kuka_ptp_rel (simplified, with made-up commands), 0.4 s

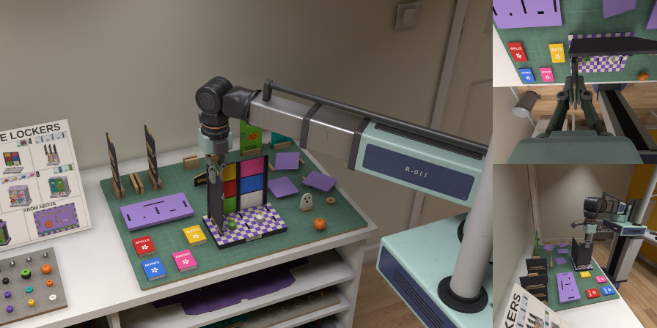R joints -40 93 94 112 1 -93 40, 560 427 196, -1 1 -100, 0 -100 -1, 4. Torso joints 699. Base. Camera -615 860 1095, 75 -33 -57, -39 -92 1

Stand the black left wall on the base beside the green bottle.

PTP_REL {A1 0.01, A2 -1.19, A3 -0.2, A4 -0.3, A5 0.00, A6 1.19, A7 -0.02}
GRIP(0.0)
